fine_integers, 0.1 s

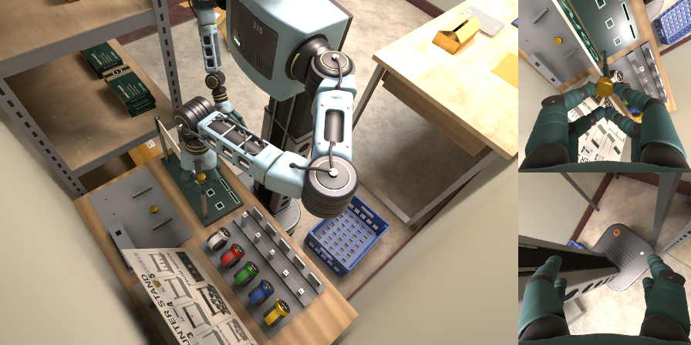R 63 -168 762, 6 61 -79, 63 -64 -45, 112, tips 19 -66 131, 19 66 131, -19 66 131, -19 -66 131. L 381 186 1137, 6 11 -99, -87 49 0, 18, tips 19 17 130, 19 -17 130, -19 -5 127, -19 6 127. Base. Camera 555 580 1880, -36 -39 -85, -82 57 9
6301,-16810,76217,-23820,-8131,-3510,11170,1857,-6598,13110,1857,6592,13112,-1857,6589,13114,-1857,-6588,13114,38116,18635,113684,-15336,26130,1024,1835,1864,1725,13026,1857,-1730,13022,-1857,-493,12669,-1857,610,12689,0,0,0

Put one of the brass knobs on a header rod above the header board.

6323,-16792,76221,-23834,-8142,-3512,11170,1857,-6583,13117,1857,6567,13123,-1857,6567,13123,-1857,-6567,13123,38380,18434,113539,-13644,27212,1051,345,1864,425,12626,1857,470,12122,-1857,307,12269,-1857,-190,12289,3,-1,0
